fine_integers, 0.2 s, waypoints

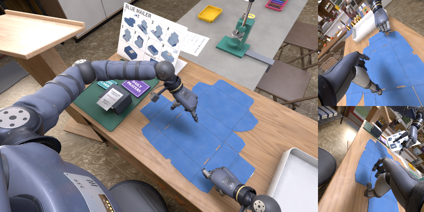R 416 -174 38, 1 17 -98, 5 98 17, 26, tips 16 19 107, 16 75 107, 6 44 74, -10 40 66, -22 39 60. L 526 78 128, 0 0 -100, -25 97 0, 72, tips 15 12 123, 15 -105 124, 6 -44 74, -10 -40 66, -22 -39 60. Base. Camera 213 -135 794, 34 41 -85, 73 -68 -4
41591,-17420,3758,853,31228,2738,2554,1602,1862,10659,1645,7466,10713,593,4367,7415,-965,4014,6609,-2154,3923,5968,52614,7848,12848,-3984,31155,-8,7178,1513,1230,12299,1514,-10545,12367,594,-4352,7416,-1003,-3964,6649,-2154,-3862,5961,0,0,0

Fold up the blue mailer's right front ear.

41535,-17370,3732,851,31232,2747,2554,1563,1907,10604,1646,7481,10717,594,4383,7478,-968,4012,6539,-2140,3931,5969,52639,6499,9234,-2211,31332,-8,7174,1513,1200,12309,1502,-10569,12416,606,-4314,7452,-1011,-3975,6633,-2079,-3874,5925,-1,0,3
